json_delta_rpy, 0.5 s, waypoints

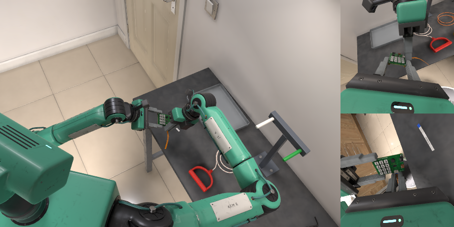R 533 -214 132, -18 55 -82, 38 -73 -57, 7. L 549 -167 161, 38 -68 -63, -92 -24 -31, 49. Camera -52 -297 1159, 54 8 -84, 21 -98 5

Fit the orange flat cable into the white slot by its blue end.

{"right": {"position": {"x": 2.3, "y": 0.1, "z": 0.8}, "rotation": {"roll": 0.1, "pitch": 0.1, "yaw": 0.1}, "grip": 0.00}, "left": {"position": {"x": 0.6, "y": -0.2, "z": -0.3}, "rotation": {"roll": 0.0, "pitch": -0.1, "yaw": 0.1}, "grip": 0.35}}
